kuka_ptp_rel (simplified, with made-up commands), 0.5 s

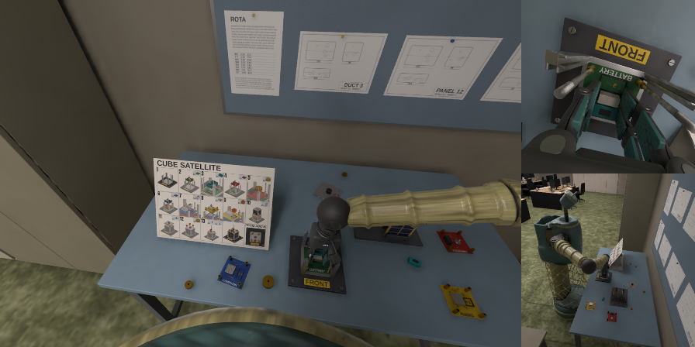R joints 96 35 61 128 78 67 -95, 516 -53 48, 0 0 -100, -16 99 0, 35. Torso joints 711. Base. Camera 129 24 744, 70 22 -68, 30 -95 0

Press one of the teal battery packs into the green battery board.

PTP_REL {A1 -0.27, A2 -0.07, A3 -0.21, A4 -0.17, A5 -0.32, A6 -0.22, A7 0.03}
GRIP(49.8)
